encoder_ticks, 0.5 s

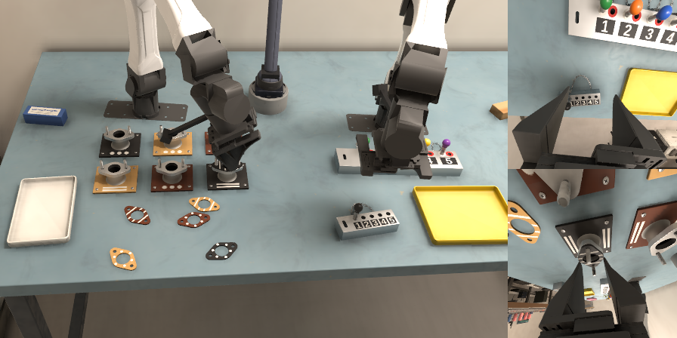R joints 38 1 121 43 65 -57, 279 -83 49, -7 48 -87, -99 -14 1, 37. L joints 15 14 91 78 90 14, 331 218 112, -4 2 -100, 2 100 2, 75. Camera 1092 -63 793, -73 3 -68, -2 100 6
2475,2062,3421,2539,2786,1399,37,2217,2211,3082,2930,3076,2205,75

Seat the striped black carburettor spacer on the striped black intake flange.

2475,2071,3437,2532,2786,1398,52,2217,2211,3082,2930,3076,2205,75
